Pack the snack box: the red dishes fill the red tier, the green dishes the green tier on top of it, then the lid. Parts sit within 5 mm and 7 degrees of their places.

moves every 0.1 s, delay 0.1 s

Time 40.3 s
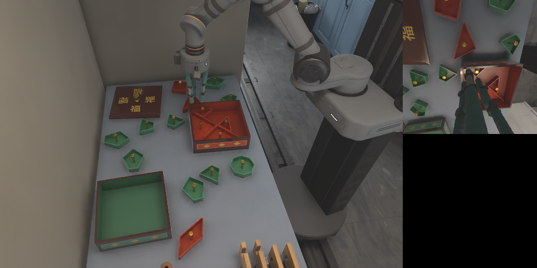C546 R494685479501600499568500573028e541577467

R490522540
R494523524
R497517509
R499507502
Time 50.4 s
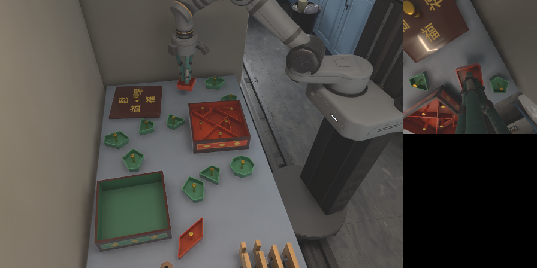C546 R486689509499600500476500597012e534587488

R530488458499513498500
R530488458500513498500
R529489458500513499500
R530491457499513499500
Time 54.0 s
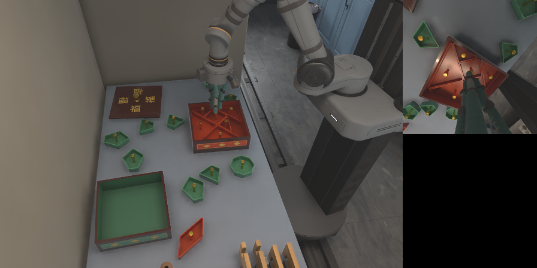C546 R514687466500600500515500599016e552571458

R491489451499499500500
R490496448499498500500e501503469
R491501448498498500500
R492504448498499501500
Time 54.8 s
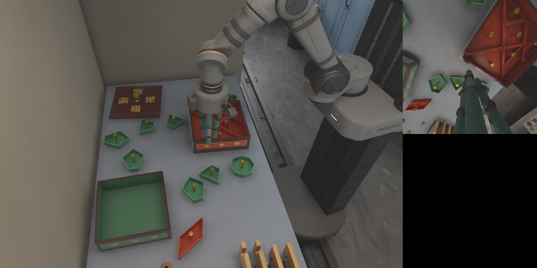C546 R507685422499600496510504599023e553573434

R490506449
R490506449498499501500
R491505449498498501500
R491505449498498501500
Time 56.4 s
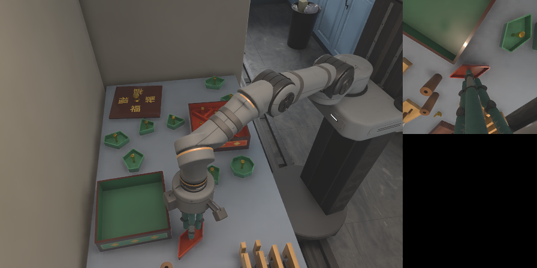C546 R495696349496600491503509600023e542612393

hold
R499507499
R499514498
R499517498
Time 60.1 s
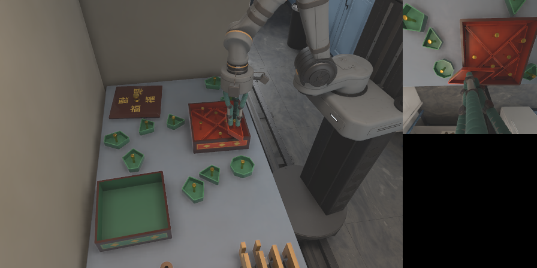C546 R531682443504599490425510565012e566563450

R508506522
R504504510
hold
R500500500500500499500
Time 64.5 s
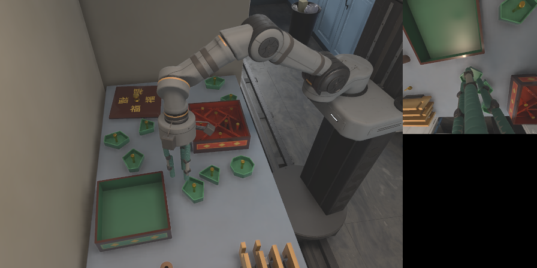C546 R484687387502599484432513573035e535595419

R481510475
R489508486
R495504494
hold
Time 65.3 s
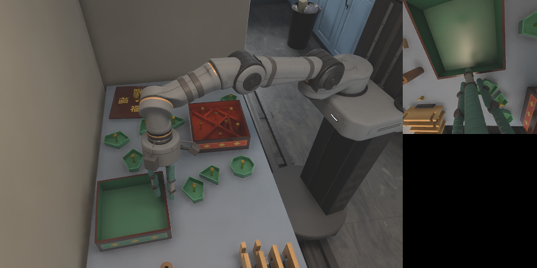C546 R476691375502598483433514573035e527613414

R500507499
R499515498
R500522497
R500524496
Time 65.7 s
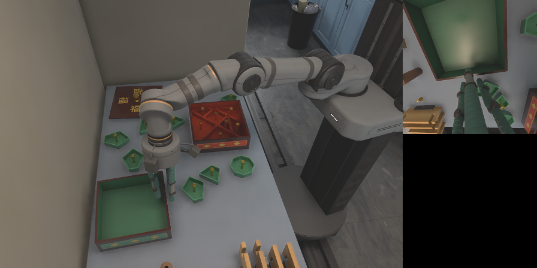C546 R476694375502598483433514573035e527615414

R500521496
R499515496500500501464
R499508498
R500503499
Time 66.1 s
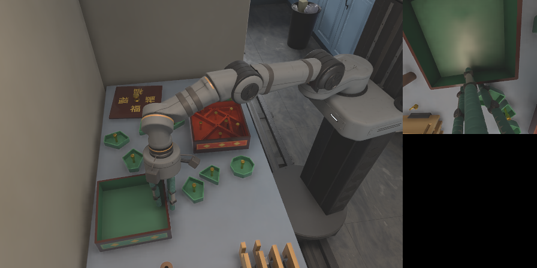C546 R476703373501598483433514573035e526620412

hold
hold
hold
hold
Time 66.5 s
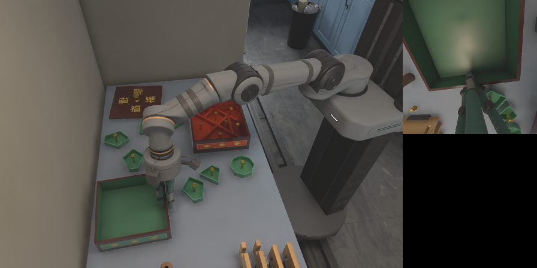C546 R476704373501599483434514573014e526620412

hold
hold
hold
hold
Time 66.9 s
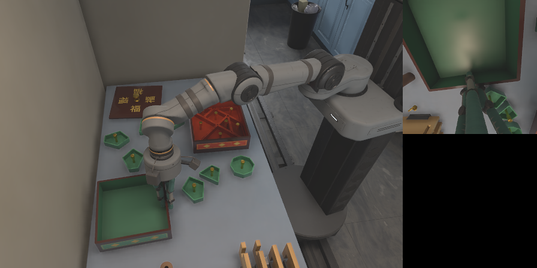C546 R476704373502599483434514573013e526620412

hold
R498499499
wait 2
R498490500
R499479501
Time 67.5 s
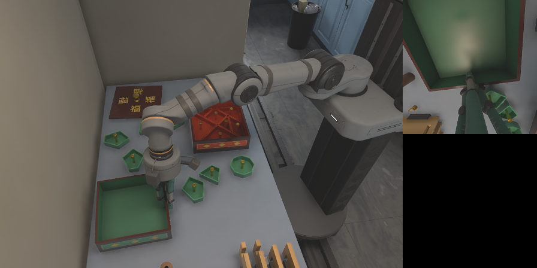C546 R476704373502599483434514573013e526621412

R502465505500500501500
R508457511
R516463522500501500500
R524474532e525446514
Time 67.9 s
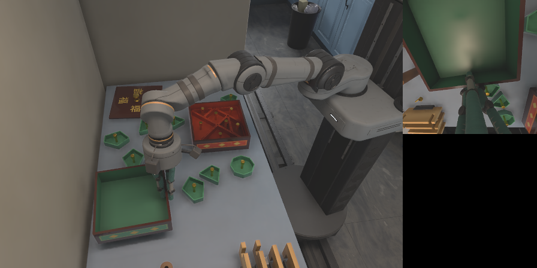C546 R477691376502599483434514573013e528610414

R529484538500501500500
R533490540500501500500
R533494542501501500500
R532496542501501500500
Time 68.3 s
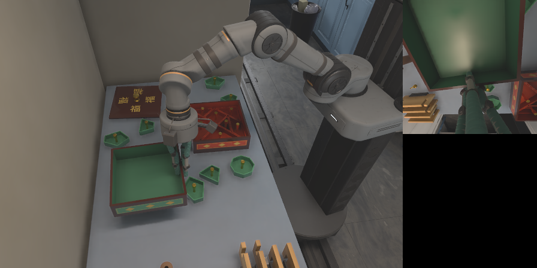C546 R489683391502598482435515574013e539588422

R533497541501501499500
R533497541501502499500
R532497542
R532497543
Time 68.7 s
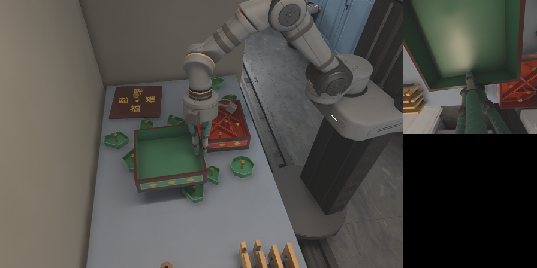C546 R503682409502598482437515576013e550576431

R532497543500501499500
R531498542500502499500
R531498542
R532497542501501500500
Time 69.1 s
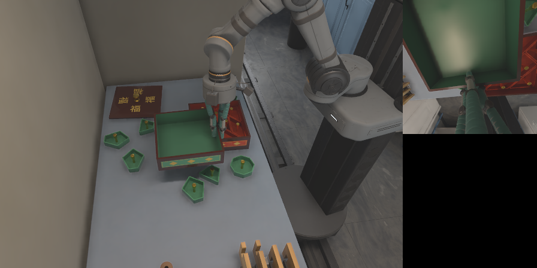C546 R517681428503598482438516577013e559569440

R532497542
R531499542501501500500e519494514
R531500542501502499500e516496514
R531501540e513496515
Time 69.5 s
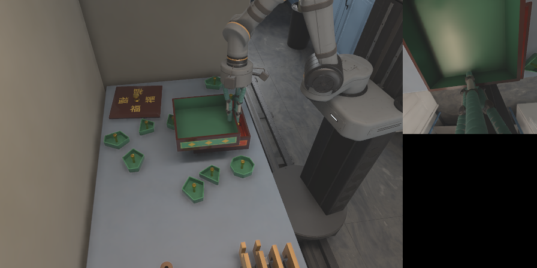C546 R531681446502598482440516578013e568565448

R523504532e508498513
R515506521e502501509
R507504510e501502503
hold
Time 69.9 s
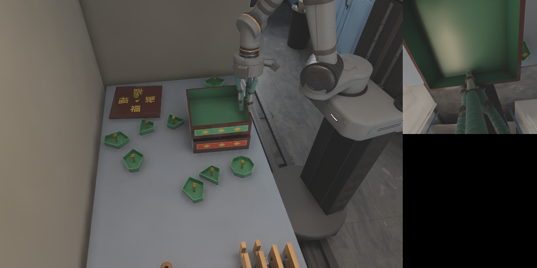C546 R541682459503598482441516579013e571564454

hold
hold
R500499500499500502500
R500499500
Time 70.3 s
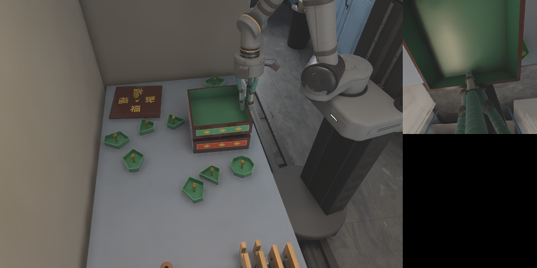C546 R542683460504598483441516579013e571564454

R500502501500500503500
R500506503500500504500
R500508502
R500507501e497506501
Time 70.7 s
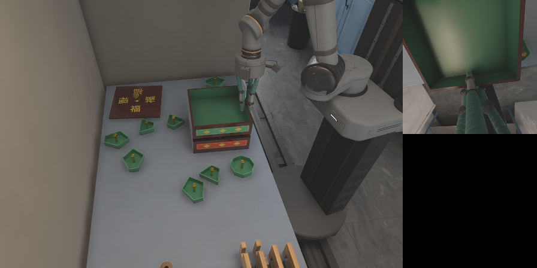C546 R542684460501598482440515579013e571565455

R500506500
R500505499500500502500
R500504500
R500503501
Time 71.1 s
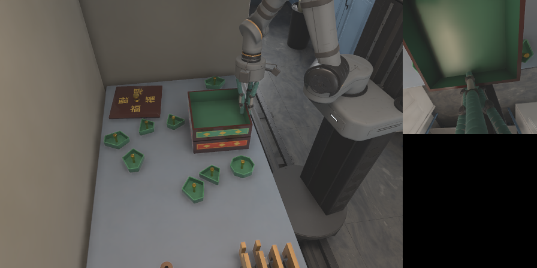C546 R542688461500598482440514579013e569566455

hold
hold
R500499500
hold
hold
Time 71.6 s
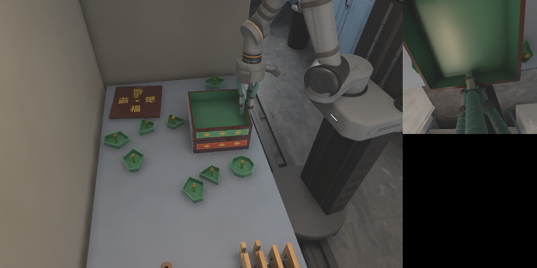C546 R542689461500598482440514579013e569567456

hold
R500500500500500501513
hold
hold
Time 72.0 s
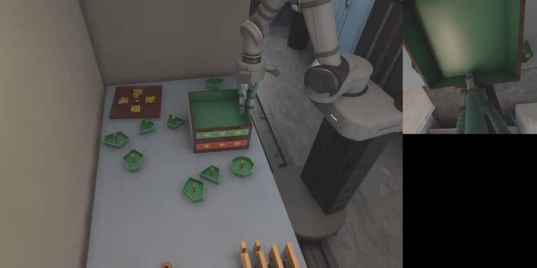C546 R542689461500598482440514579015e569567456

hold
R500498500
R499490502
R499480504
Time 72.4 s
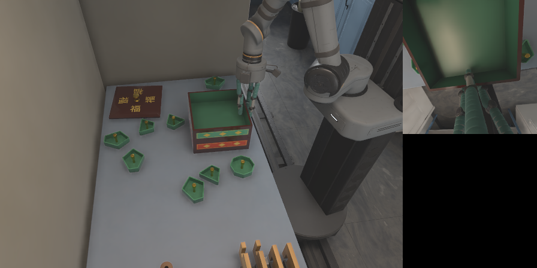C546 R542688461499598482440514579026e570566456

R499466508
R499459514501500499500
R496462525503499499503
R492473536504499499503
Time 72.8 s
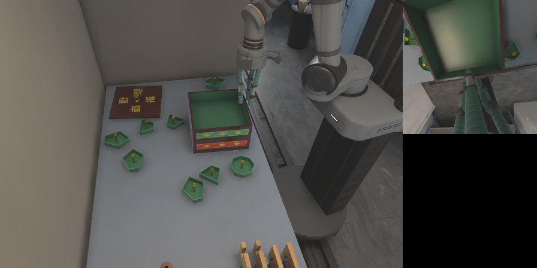C546 R541675464499599483440513579026e578562452

R488487545504499499500
R486500548504499499500
R486512547504499500500e478510526
R488521543505499500500
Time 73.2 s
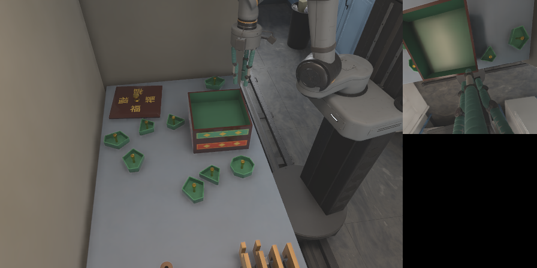C546 R536668482500599489439509579029e574563458

R491531536506499500500
R492539529505499500500
R494545519505499501500
R497544511505499501500
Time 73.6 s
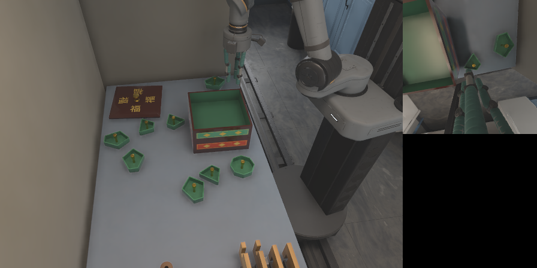C546 R532681498501600495438505578029e564569470

R499534503
R500522500
R500510500
R500503500
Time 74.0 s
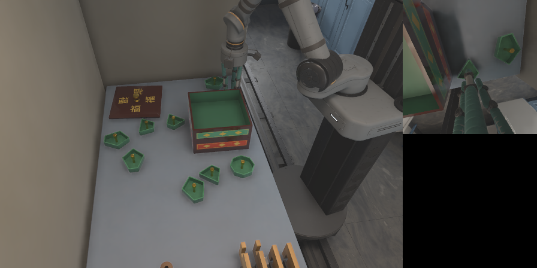C546 R531696501501600499437501578029e557576476

hold
hold
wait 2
R501500500
hold
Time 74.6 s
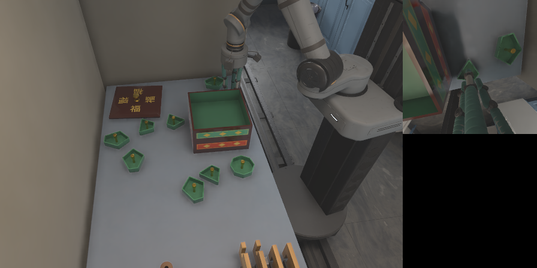C546 R531697501500600499437501578029e557576476

hold
R500507500
R500514500500501500500
R500516500
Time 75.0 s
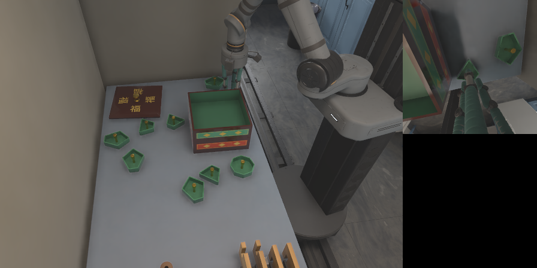C546 R531698501500600499437501578029e557577477

R500515500500500500480
R500510500
hold
hold
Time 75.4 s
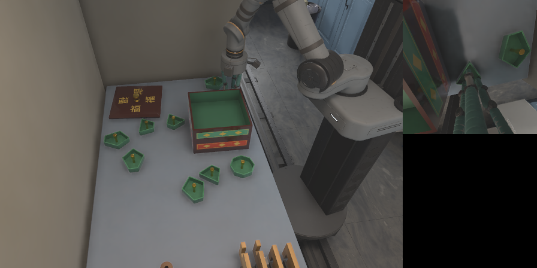C546 R531704501501600499438501578023e554580479

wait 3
R500500500500500500497
R500500500500500500497
R500500500500500500497
R500500500500500500497
R500495500500500500497
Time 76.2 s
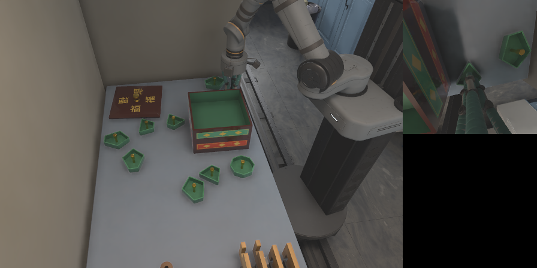C546 R531704501500600499438501578012e554580479

R500487500500500500497
R500475500500501500497
R500461500500502500497
R500452500500506500497
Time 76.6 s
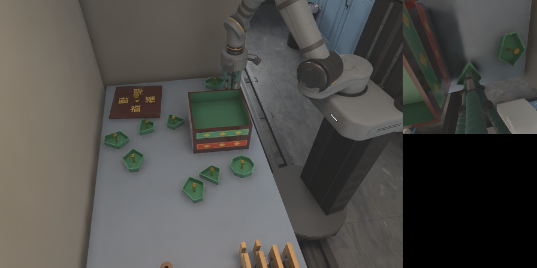C546 R531698501500600499438501579012e557577477

R500450500500511500497
R498450498499514500497
R497450496499515499497
R492455490500516499505
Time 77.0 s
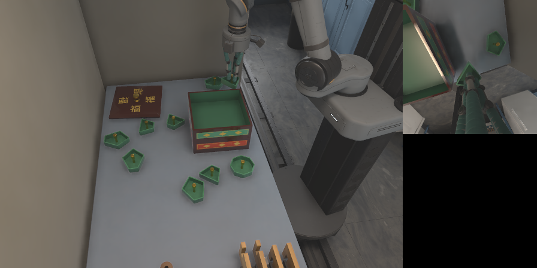C546 R531676501500600499450500587012e566568468

R486465480500516500500
R479480470500516500500
R473496463499516500500
R470506460499515500500
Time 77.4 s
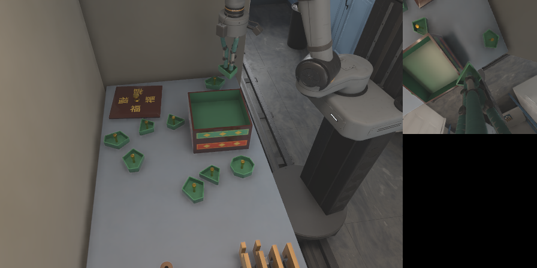C546 R527662495500600500469500595012e569565460

R470508459500515500500
R471508459500516501500
R471508459500516501500
R470508459499514501500
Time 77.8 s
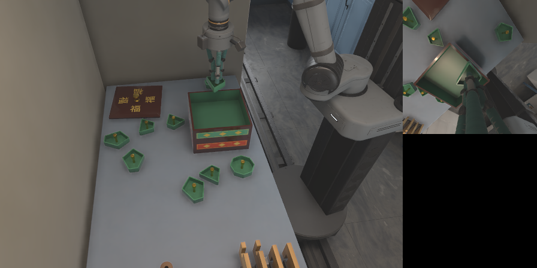C546 R513664475501600500496500600012e562568454

R470509460499512501500
R476511467500508501500
R485512479500504501500
R493509490
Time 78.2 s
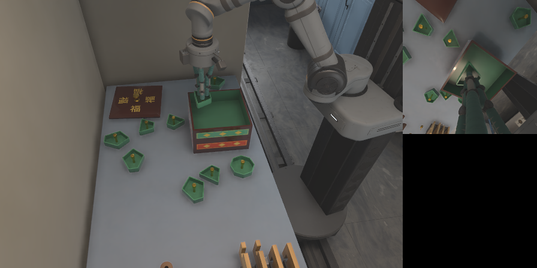C546 R501668458502600500513500599012e554573447

R498504498
R500501500
hold
hold
